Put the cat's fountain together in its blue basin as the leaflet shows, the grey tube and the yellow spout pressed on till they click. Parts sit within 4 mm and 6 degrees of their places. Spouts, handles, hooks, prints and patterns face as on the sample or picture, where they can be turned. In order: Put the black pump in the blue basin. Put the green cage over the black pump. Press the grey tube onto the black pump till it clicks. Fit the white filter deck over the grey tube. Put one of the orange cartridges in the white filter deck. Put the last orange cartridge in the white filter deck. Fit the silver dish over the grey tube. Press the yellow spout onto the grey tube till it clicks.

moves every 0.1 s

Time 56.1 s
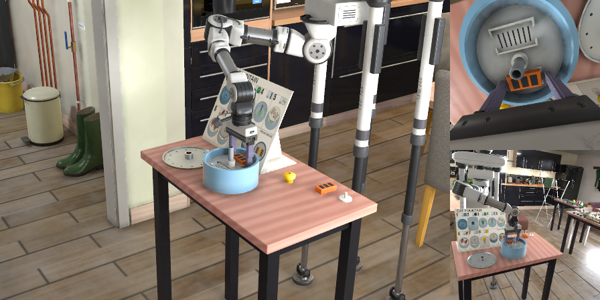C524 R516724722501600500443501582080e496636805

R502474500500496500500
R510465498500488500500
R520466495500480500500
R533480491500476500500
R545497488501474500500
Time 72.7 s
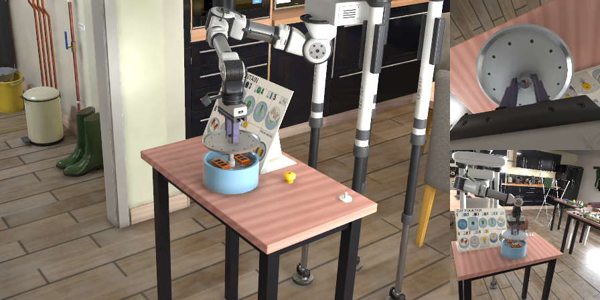C524 R508706717501600501454500589029e497628804

R500505500
hold
hold
R500504499
R500509499
R500515499
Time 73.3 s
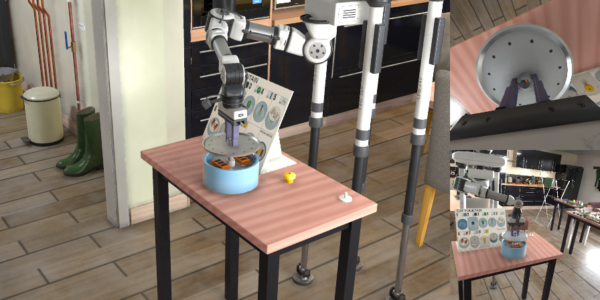C524 R508708717501600500454500589029e497630804

R500521500
R500524500
R499522500
R499515500
R500507500
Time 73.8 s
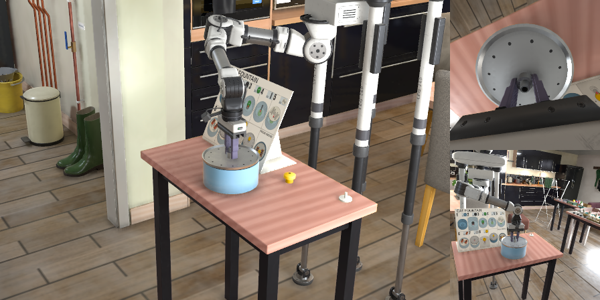C524 R508719717501600501454500589029e496635802

hold
hold
hold
R500501500500500500517
hold
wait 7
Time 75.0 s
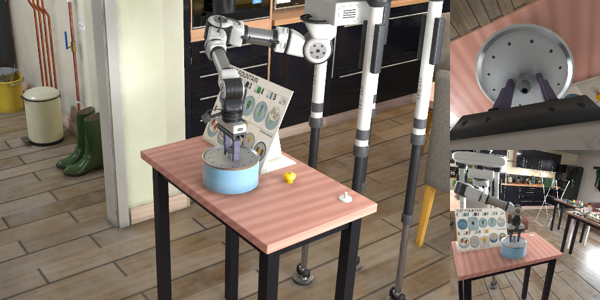C524 R508719717501600501454500589046e496635802

hold
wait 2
R500488500
R501476500
R503466500e503485504
R508464500500499500510e503485505
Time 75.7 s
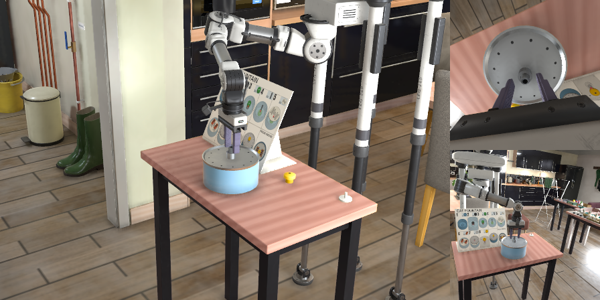C524 R509710717501600500454500589046e497631803

R522477502500498500500
R537494503500498500500
R545510502500497500500
R546518502500497500500
R547522503500497500500
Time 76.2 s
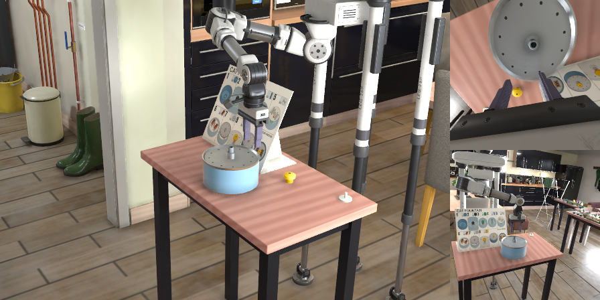C524 R527708717500600500450500587056e498628800

R547521503500497500500
R547521502500497499500
R546522502500497499500
R541527502500497500500
R534531502500497500500
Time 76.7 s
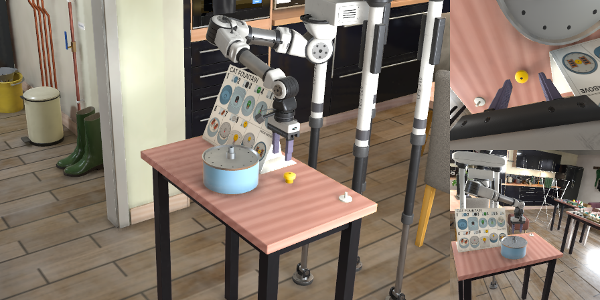C524 R551721718500600500445500584056e499633786

R522530502
R510525501500499500500
R502515500500499500500
hold
hold
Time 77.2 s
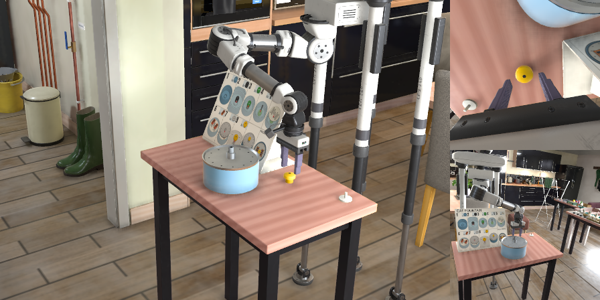C524 R557731719500600500443500582056e499639779

hold
hold
R500505499
R499510499
R499516499
R499520500
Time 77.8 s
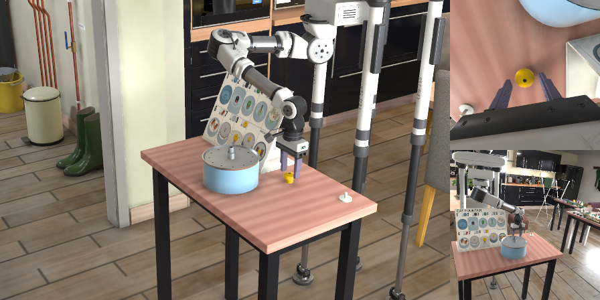C524 R557736718500600500443500582056e499641779

R500515500
R500507500
hold
hold
R500500500500500500460
R500500500500500500460
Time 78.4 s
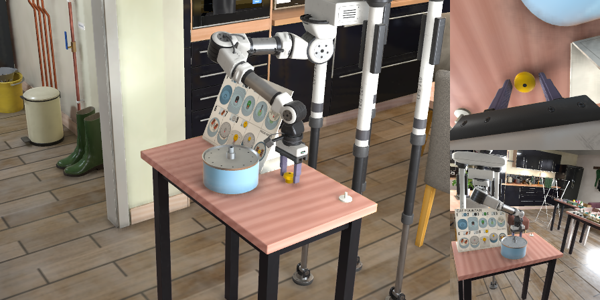C524 R557739718500600500443500582055e500644778

R500500500500500500460
R500500500500500500460
R500500500500500500490
R500500500500500500490
R500500500500500500490
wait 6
R500488500
R499475500
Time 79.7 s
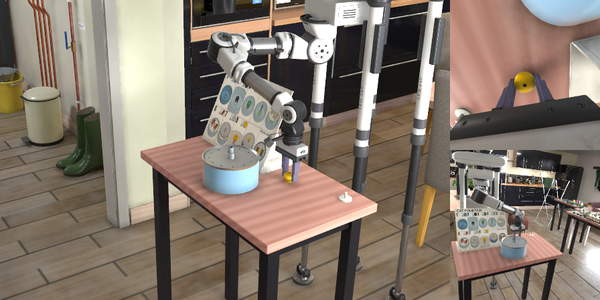C524 R557737718500600500443500582038e499643778

R493464500
R487460500
R478460499
R470463499
R463468498
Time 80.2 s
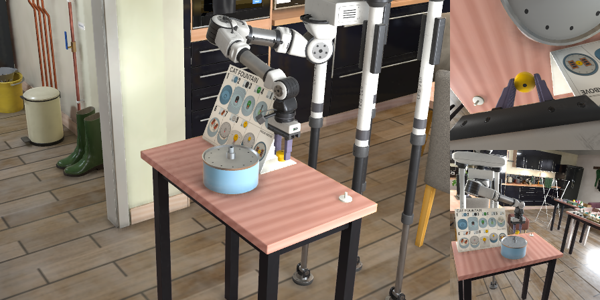C524 R548717718500600500443500582038e499631788

R458471498
R456473497
R456473498
R456473498
R456474498
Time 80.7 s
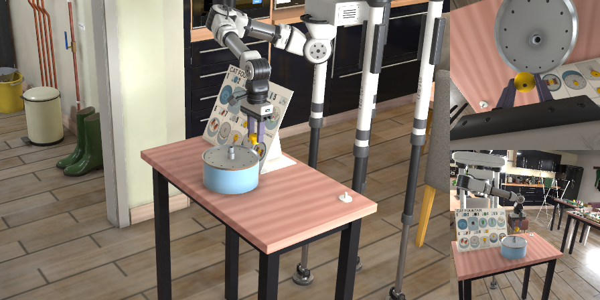C524 R525702717501600500443500582038e498625801

R456485498
R459498498e497509508
R474513498e496513503
R489520499
R498515499
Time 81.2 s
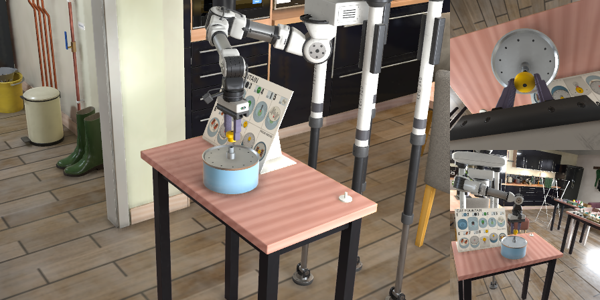C524 R508703717501600500443500582038e497628804

hold
hold
hold
R499505500
R499509501
